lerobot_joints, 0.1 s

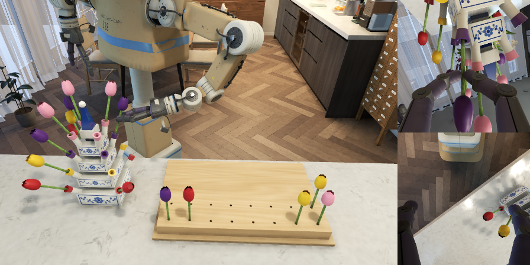R joints 116 -16 -89 87 -84 25 104, 282 37 340, 0 0 -100, 0 100 0, 126, tips 0 -74 146, 0 74 147. L joints 14 90 -93 124 53 16 -53, 319 335 260, 82 -55 -16, 57 78 24, 1, tips 0 8 146, 0 -10 147. Torso joints 742. Base. Camera 678 1019 714, -59 -57 -57, -69 73 0
{"right_j1.pos": 116.1, "right_j2.pos": -15.9, "right_j3.pos": -89.5, "right_j4.pos": 86.6, "right_j5.pos": -84.4, "right_j6.pos": 25.4, "right_j7.pos": 103.9, "right_grip.pos": 100, "right_thumb_x.pos": 0.0, "right_thumb_y.pos": -74.4, "right_thumb_z.pos": 146.1, "right_index_x.pos": 0.0, "right_index_y.pos": 73.6, "right_index_z.pos": 146.7, "left_j1.pos": 14.3, "left_j2.pos": 90.3, "left_j3.pos": -92.9, "left_j4.pos": 124.4, "left_j5.pos": 53.3, "left_j6.pos": 16.0, "left_j7.pos": -52.7, "left_grip.pos": 1, "left_thumb_x.pos": 0.0, "left_thumb_y.pos": 8.0, "left_thumb_z.pos": 146.0, "left_index_x.pos": 0.0, "left_index_y.pos": -9.8, "left_index_z.pos": 146.7, "t1.pos": 742.0, "forward.pos": 0.0, "left.pos": 0.0, "turn_left.pos": 0.0}

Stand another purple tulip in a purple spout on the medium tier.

{"right_j1.pos": 116.1, "right_j2.pos": -15.9, "right_j3.pos": -89.5, "right_j4.pos": 86.6, "right_j5.pos": -84.4, "right_j6.pos": 25.4, "right_j7.pos": 103.9, "right_grip.pos": 100, "right_thumb_x.pos": 0.0, "right_thumb_y.pos": -74.4, "right_thumb_z.pos": 146.1, "right_index_x.pos": 0.0, "right_index_y.pos": 73.6, "right_index_z.pos": 146.8, "left_j1.pos": 14.3, "left_j2.pos": 90.4, "left_j3.pos": -92.8, "left_j4.pos": 124.4, "left_j5.pos": 53.3, "left_j6.pos": 16.0, "left_j7.pos": -52.7, "left_grip.pos": 2, "left_thumb_x.pos": 0.0, "left_thumb_y.pos": 10.2, "left_thumb_z.pos": 146.2, "left_index_x.pos": 0.0, "left_index_y.pos": -11.8, "left_index_z.pos": 146.7, "t1.pos": 742.0, "forward.pos": -0.1, "left.pos": 0.0, "turn_left.pos": 0.0}
